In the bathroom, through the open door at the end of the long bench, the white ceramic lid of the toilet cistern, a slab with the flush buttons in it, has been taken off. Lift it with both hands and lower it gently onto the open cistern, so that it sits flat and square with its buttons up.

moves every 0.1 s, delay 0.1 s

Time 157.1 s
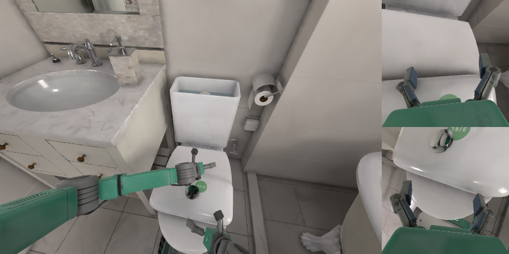C545 R514672285467575558591542498116e605624212 L516672350538574556591459493116e418612291

R521489516507499502500 L461490480505506496500
R523496520507499502500 L457497474506507496500
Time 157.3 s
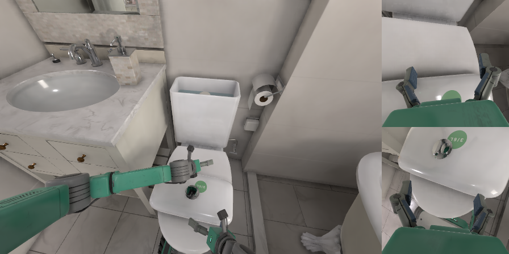C545 R517668286466572560590543501116e609623212 L510668349540572557590458490116e410610291

R525500522507499502500 L455501470506508496500
R525500522507499502500 L454500470507508496500
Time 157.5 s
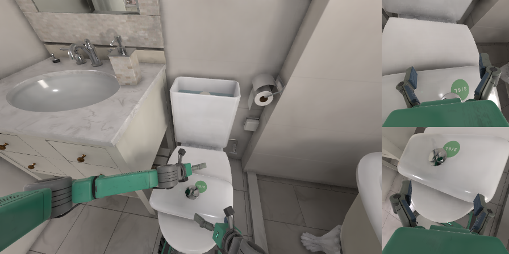C545 R522667290464568564590544504116e613621213 L501667344545568557588455483116e398609287

R526500522507499502500 L454500470507508496500
R525500522507499502500 L455501470507508497500e455489464
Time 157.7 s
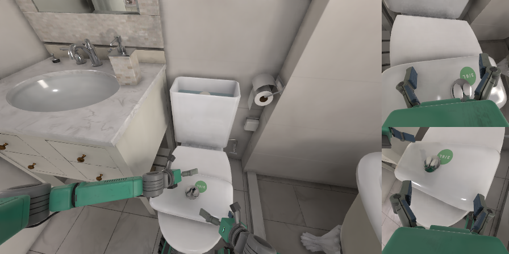C545 R527668295463564567589545507116e618618214 L491667337551564558586454476116e387607281

R525500521507499502500 L457501471506507497500
R523500519506499502500 L459501473506507497500
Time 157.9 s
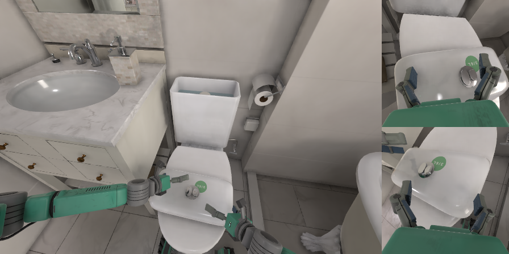C545 R533668300461560570588546510116e621616215 L481668331555560558583453469116e377605273

R519499516505499502500 L466500477505506497500
R514499513504499501500 L474500482504505498500
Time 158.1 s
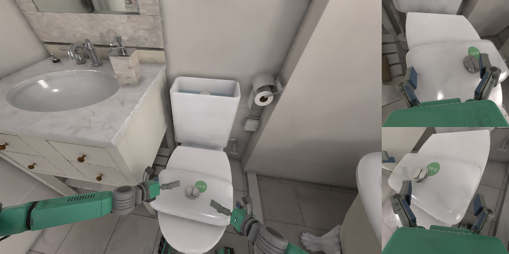C545 R538668305460557572588547512116e624614215 L473668325560556557580453463116e369602266

R509499507503500500500 L486500490
hold
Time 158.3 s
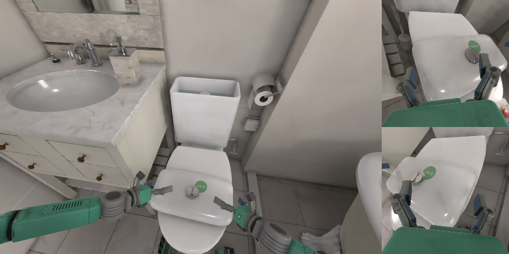C545 R541668308458554573587547515116e625613216 L467668321563554557578453458116e365600260

L500499499
hold
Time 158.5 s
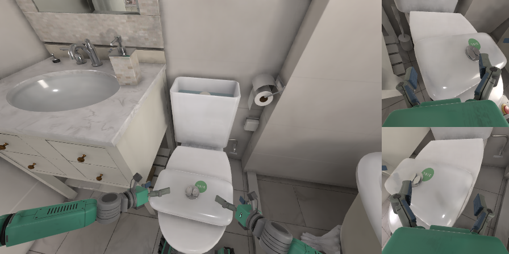C545 R542668308459553574587547515116e625613215 L465668321563553556577453458116e364599258

R499501499 L501500501
R497509499500503501500 L502508505500502500500
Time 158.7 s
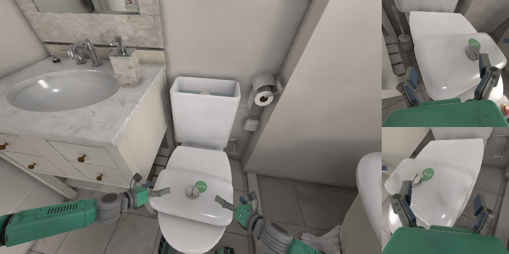C545 R542668308459553574587547515116e625613215 L465668321563553556577453458116e364599258

R495518499500505501500 L504517509500504500500
R495523498 L504523507
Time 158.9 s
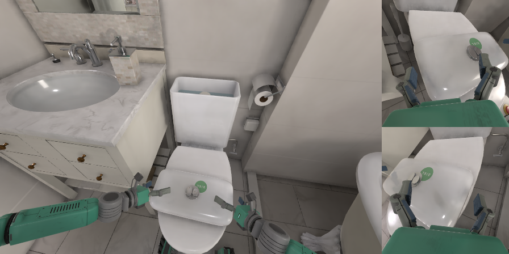C545 R541671308460553575587548513116e623615214 L466671322564553555577453456116e365600259

R497525499 L503525503501501500500
R499525500 L503525499
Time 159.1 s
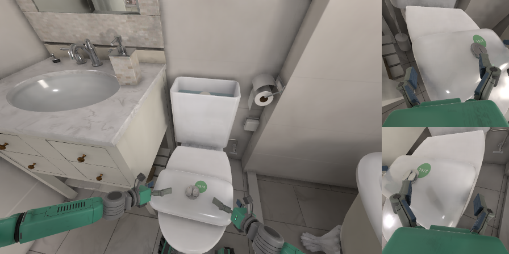C545 R540677308461553576587548511116e619618212 L467676324565553554576453455116e368603259

R498523499 L503523498500500500500
R497514500 L505515498
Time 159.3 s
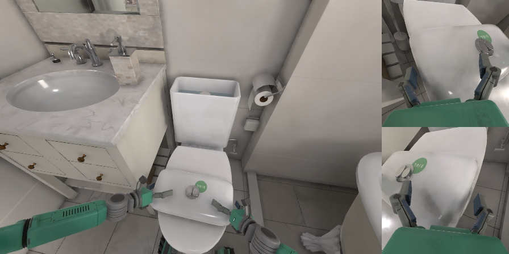C545 R540682308461553576587548511116e615620211 L468682324566553554575453454116e371607256

R497505500 L508505498
R496500500 L510500497
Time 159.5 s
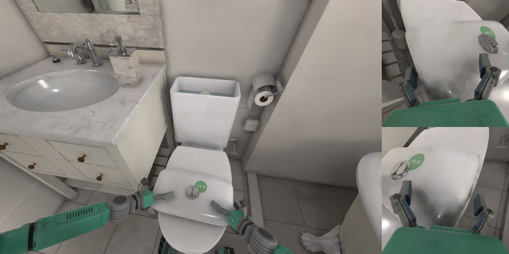C545 R539685308461553576587548511116e612621210 L469685323566553554575453454116e374610255

R495499500 L511499497
R493499501 L515498496
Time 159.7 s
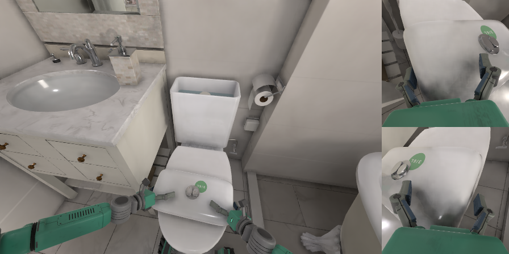C545 R538685309461553576587548511116e611622210 L470685323564553555576454455116e375610255

R492499501 L517497495
R491499501 L517496495
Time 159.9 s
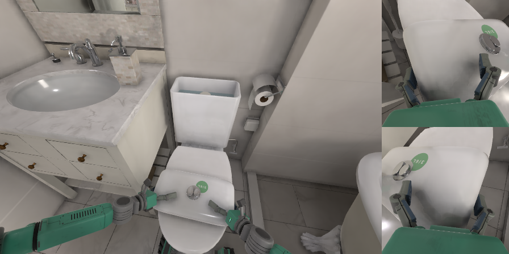C545 R537685309462553576588547511116e611622211 L472686323564554555577454455116e376611255

R486496502 L519495494
R485491502 L521490494
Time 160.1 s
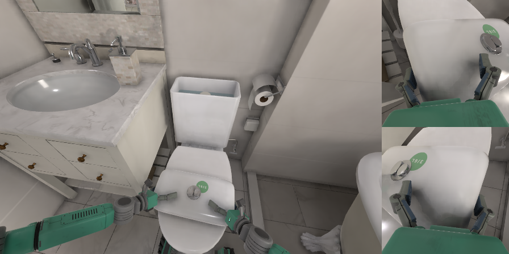C545 R537686309464554576589545510116e610622211 L472686323562554556578456456116e377611256

R485485501 L521484493
R484477501 L520477494
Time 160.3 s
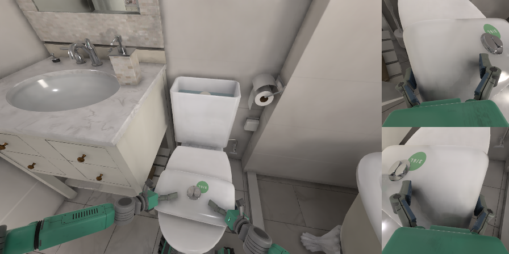C545 R538686308465556576589545508116e610622211 L472685322562555556579456457116e376611256

R482472502 L518473494
R482472503e501499506 L519472495
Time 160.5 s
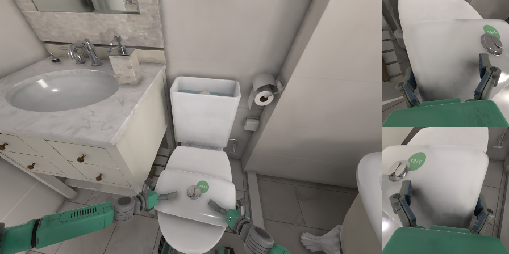C545 R537683308466555576589545507116e611622211 L472682322562555556579455457116e375609257

R483474503e500499506 L519475495
R482479502e499500507 L519480495
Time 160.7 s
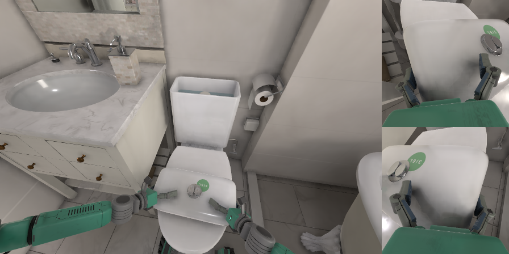C546 R537679308466556576589545507116e613621211 L472679322561555556579455458116e373607259

hold
hold
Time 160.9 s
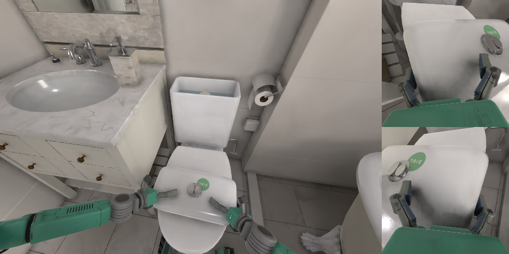C545 R537678308466556576589545507116e613620211 L472677323562555556579455457116e372606260

hold
R487479500 L523480491
R492467498 L528468488501503496500
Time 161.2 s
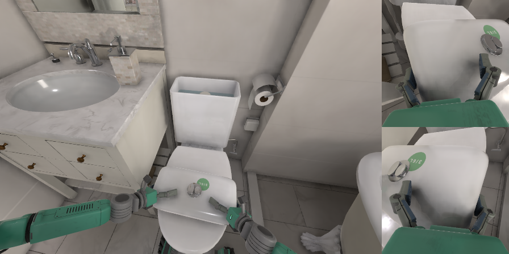C546 R537678308466556576589545507116e614620211 L472677323562555556579455457116e372606260

R497454497503495503500 L533455487501503496500
R500447497 L535447488500503496500
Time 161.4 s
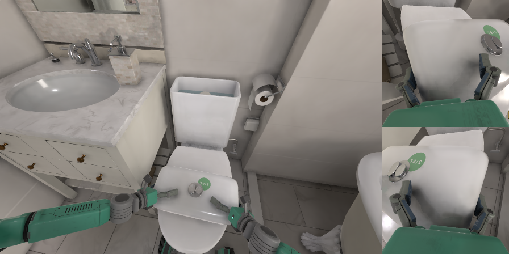C546 R539673308466556576589545507116e617618211 L474673321561555557579455458116e371605261

R501440501503495504500 L537440490
R501437503 L537437492501503495500
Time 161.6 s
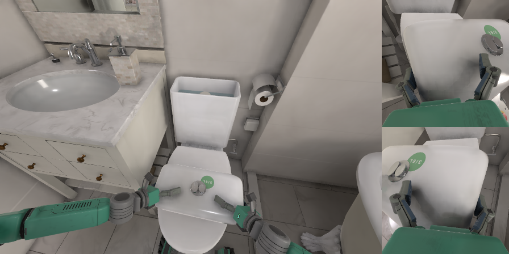C546 R543664306465556575589545508116e624614212 L477664320560555557580456459116e370602265

R500436505503494504500 L536436496
R499435508 L535435499501504495500
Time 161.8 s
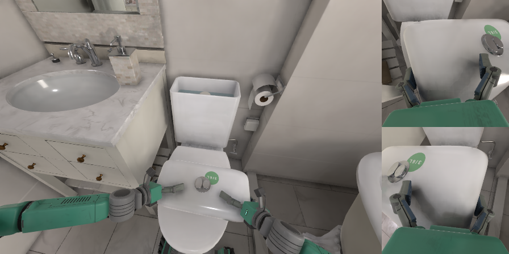C546 R546653307465556575589545508116e631609214 L481653319560556558580456460116e369600269

R498436511e520477524 L534435502
R497436514503494504500e516478525 L533435505501504495500
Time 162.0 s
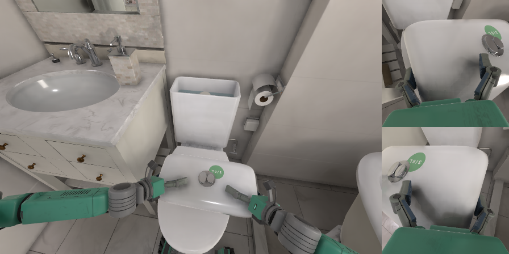C545 R550642308465556575589545509116e637603218 L484642320559556559581456461116e370598274

R496436517e514478528 L532436508
R495437520e511478531 L531437512
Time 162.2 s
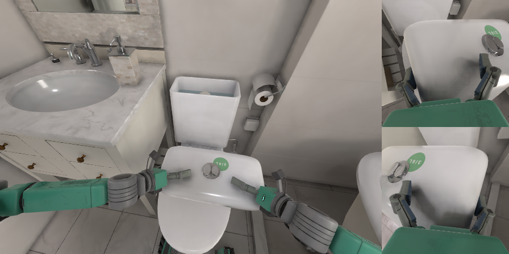C546 R553630311464556575589545509116e641597221 L487630323558556559581456461116e372595280

R494439524e508479533 L530439516501505495500
R493441527503494504500e505480534 L529440519
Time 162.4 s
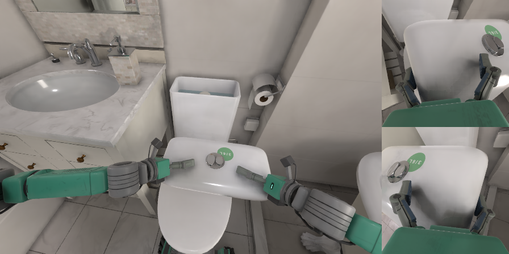C546 R556619315464556575589545509116e645591226 L490619327558556559581456462116e375592286

R492443530e501481535 L528442522
R490445533e497483537 L526444526
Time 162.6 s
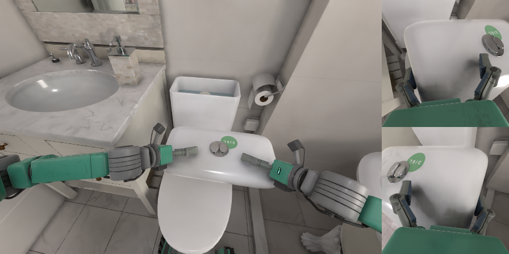C546 R559608321464556574589545509116e647586232 L493608332558556559581456462116e378588293

R489448537e493486539 L524448530
R488451540e490488540 L523452533
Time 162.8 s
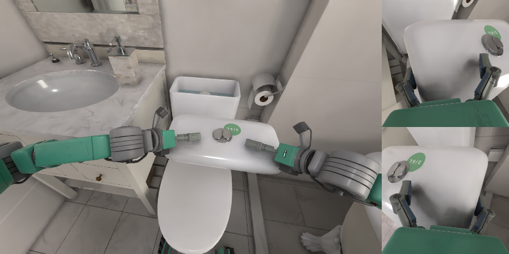C546 R561599328463556574589545510116e648581238 L495599339558556559581455462116e380583299

R486456544e486489541 L522455536e521481524
R484460546e482491542 L521459539502504496500e521482521
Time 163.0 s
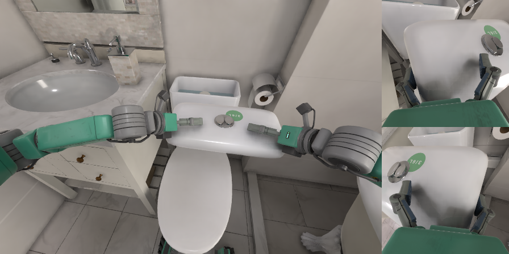C546 R562591337463556574589545510116e647577245 L496591348559556559581455462116e382577304

R483464548e479492543 L519464541e521483519
R481468550e476493543 L518468543
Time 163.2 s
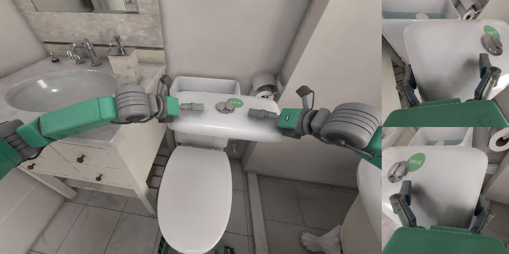C546 R563585347463556574588546510116e645575252 L497584358558556559581455462116e385573308

R479474552503495503500e472494543 L516473545
R478477553e468494543 L514476547
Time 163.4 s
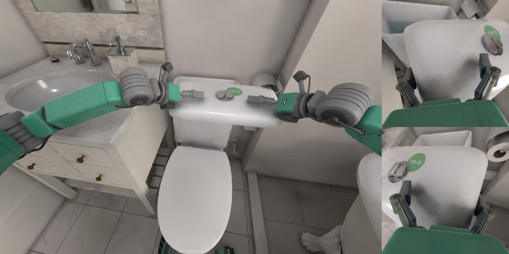C546 R564580358462556574588546510116e641572259 L498580369558556559581455462116e388570311

R476482553e465494542 L513482546502504496500
R475486553e461494541 L511486546
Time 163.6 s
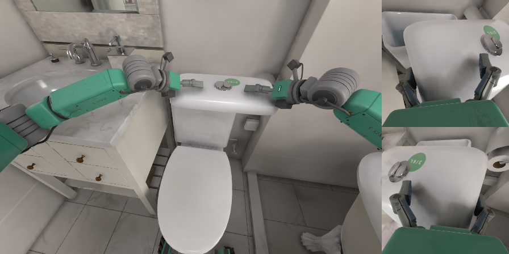C546 R564578370462556573588546511116e636571267 L498577381559556559581455462116e391566313

R473491553e458493540 L509490546
R471494553e454492539 L508493547
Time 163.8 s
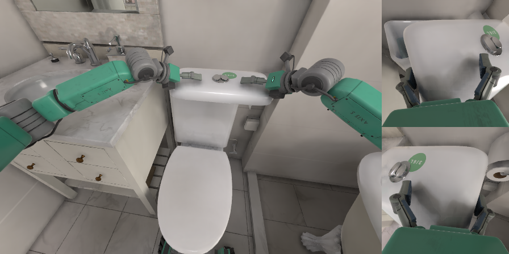C546 R563577382461556573588546511116e630569274 L496577392559556558580454462116e394564315

R469498551e449493538 L506498545
R467500549 L505500544
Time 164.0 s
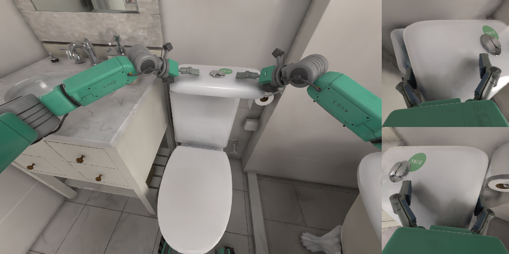C546 R561579394461556573588547511116e622568281 L495579404560556558580454462116e398563317

R466502544 L504502538
R467501538 L504501532
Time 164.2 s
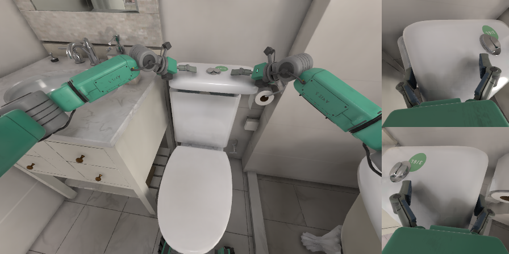C546 R558582405460556573588547512116e612566287 L492581415560555558580454462116e404562319

R469499527 L506500522
R471496517 L509496513
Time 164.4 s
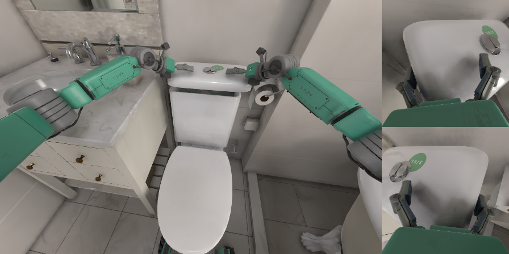C546 R555585414460556573587547512116e602563292 L489585424560555558580454461116e410561320

R476491507 L514491502
hold
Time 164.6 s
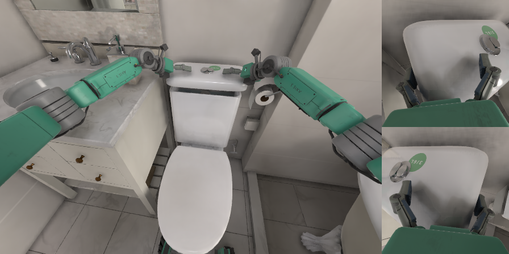C546 R553588419460555573587547512116e595562295 L487588429560555558580453461116e414561321

L520485491
R481485495
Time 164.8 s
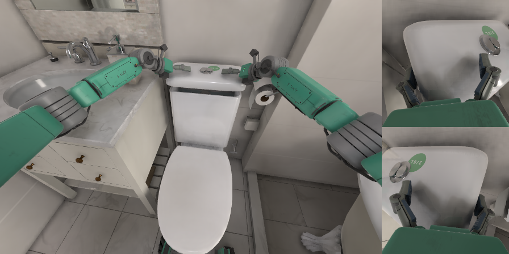C546 R553588420461555573588547511116e594561295 L487588430560555558580454462116e415561321

hold
R481486496 L518486492
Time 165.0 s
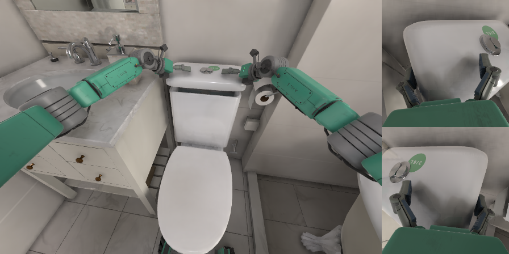C546 R553588420461555574588547511116e594561296 L487588430560555559580454462116e415561321

R481490497 L519491493
R482496498 L519496494
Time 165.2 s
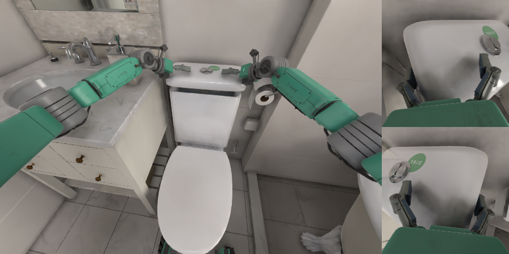C546 R553588420461555574588547511116e594561295 L487588430560555559580454462116e415561321

R482500498 L520500495
R482499498 L520500495
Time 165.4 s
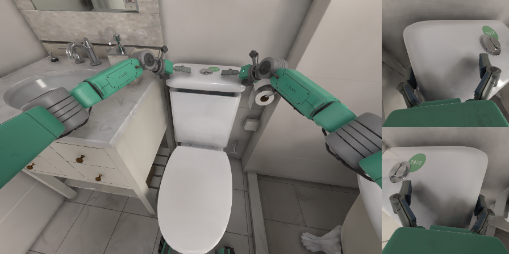C546 R553590420461555574588547511116e592562296 L487590431560555559580454462116e416562321

R482496497 L520498493
R481494496 L519494492
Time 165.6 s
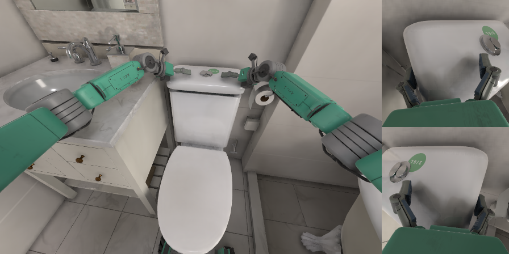C546 R553594421461555574588547512116e591562296 L487593431560555558580454462116e418563321

R481492496 L519492492
R481492495 L519491491
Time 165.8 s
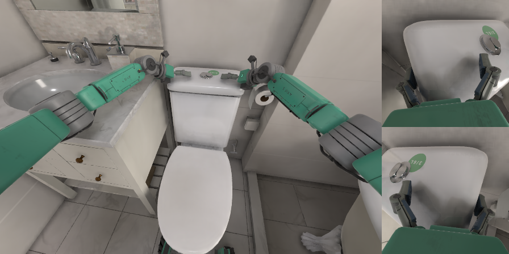C546 R553595421461555574588547512116e590563296 L487595432560555558580454462116e418564321

R481491495 L519491491
R481491494 L519491491
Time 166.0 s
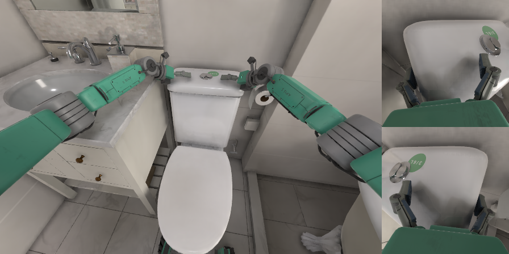C546 R553597421461555574588547512116e589563296 L487597432560555559580454462116e419564321

R481490495 L519491491
R481492495 L519493491
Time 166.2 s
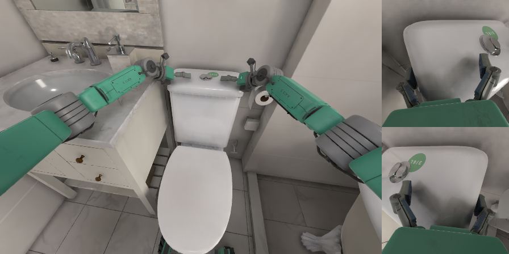C546 R553598421461555574588547512116e589564296 L487597432560555559580454462116e419564321

R482494495 L519495491
R482496495502497502500 L520497492
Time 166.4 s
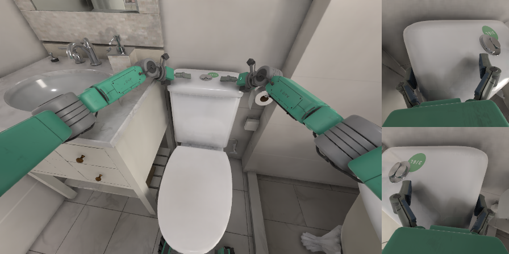C546 R553598422461555574588546512116e588564297 L487598432560554559580454461116e419565322

L520498492
hold
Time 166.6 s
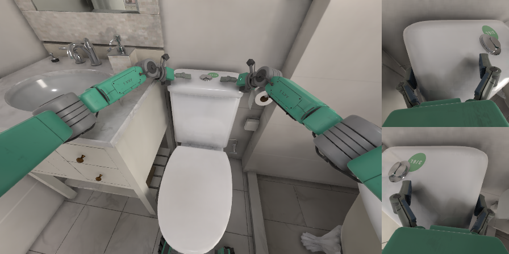C546 R553598422461554574588546512116e588564297 L487598433559554559580455461116e420565322

L519497492
hold
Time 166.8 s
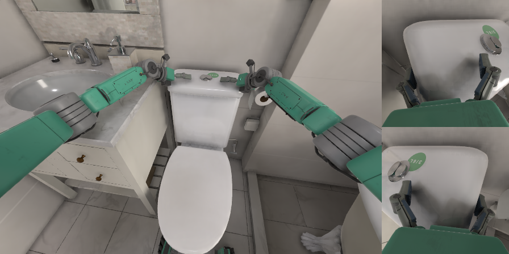C546 R553598423462554575588545513116e587564298 L487598433559554560581456461116e420565322

L518497492
R486495495 L515497493
R491495495 L510497494
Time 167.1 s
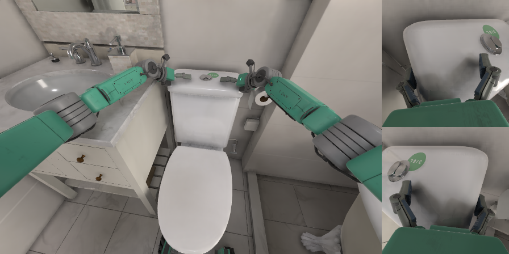C546 R553598423462554575588545513116e587564298 L487598433559554560581456461116e420565322

R496496495 L506497496
R500495495 L501496496
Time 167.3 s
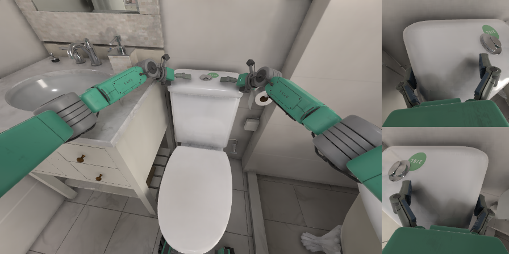C546 R553598423461554574588545514116e587564298 L487598433560554559580455460116e420565322

R502492492 L498493494
R504489488e518500496 L495489490
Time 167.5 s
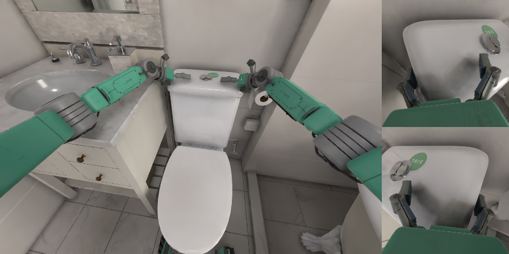C546 R554598422459553574587547515116e588564297 L487598433561554558579454459116e420565322

R504485483e525501493 L493485485
R503482480 L493483482
